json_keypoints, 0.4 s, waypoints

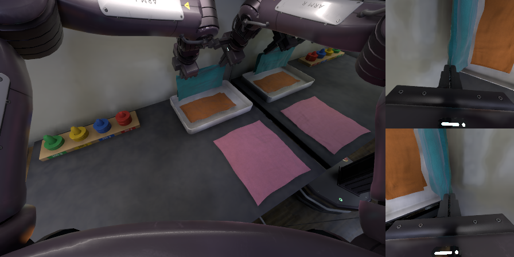R 749 -132 171, 50 19 -84, 75 40 53, 2. L 656 42 172, 50 19 -85, -75 -40 -53, 2. Base. Head 0 52. Camera 131 -1 493, 61 0 -79, 0 -100 0
{"right": {"points": [688.7, -154.8, 272.4, 740.5, -136.1, 165.3, 757.0, -127.4, 177.1]}, "left": {"points": [596.7, 19.1, 273.4, 648.1, 37.3, 166.0, 664.7, 46.1, 177.7]}, "base": [0.0, 0.0, 0.000], "head": [0.001, 0.909]}

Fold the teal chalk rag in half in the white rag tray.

{"right": {"points": [692.4, -154.9, 247.5, 749.0, -134.7, 143.1, 763.6, -127.0, 154.4]}, "left": {"points": [600.3, 17.9, 247.2, 657.1, 38.5, 143.0, 672.0, 46.3, 154.7]}, "base": [-0.3, 0.1, 0.000], "head": [-0.001, 0.908]}
